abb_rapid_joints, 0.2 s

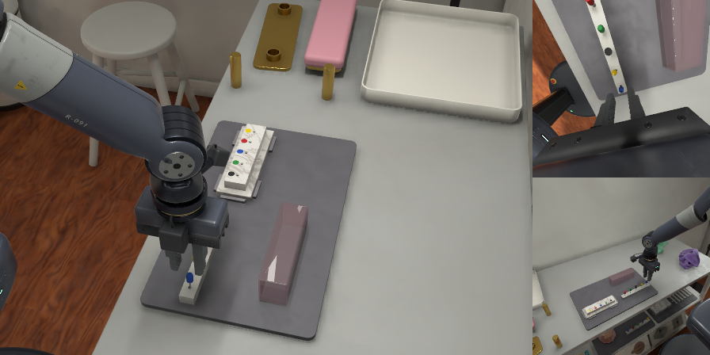R joints -27 36 97 0 47 114, 427 189 83, -1 0 -100, 100 4 -1, 24. Torso joints 454. Camera 691 -339 833, -19 68 -71, 96 27 0
MoveAbsJ [-26.9,36.3,97.3,0.5,46.7,114.2], vmax, fine, tool0;
g_MoveTo 24.2;
Set_torso [453.8];

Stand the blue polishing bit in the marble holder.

MoveAbsJ [-26.8,38.5,97.9,0.5,44.0,114.0], vmax, fine, tool0;
